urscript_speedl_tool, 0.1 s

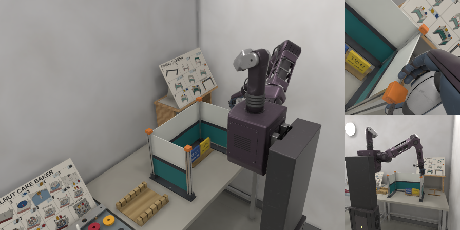R 306 818 1465, 0 100 0, -75 0 66, 42, tips 12 12 105, 17 66 106, 3 67 105, -10 66 102, -23 68 92. Base. Camera 1157, -3 50 87, 100 7 0

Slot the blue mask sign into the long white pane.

speedl(in_tool([0.124, -0.100, -0.061, 0.00, 0.00, 0.00]), a=5)
rq_move(121)
set_thumb([0.000, 0.000, 0.000])
set_index([0.000, 0.000, 0.000])
set_middle([0.000, 0.000, 0.000])
set_ring([0.000, 0.000, 0.000])
set_little([0.000, 0.000, 0.000])
set_base([0.000, 0.000, 0.00])
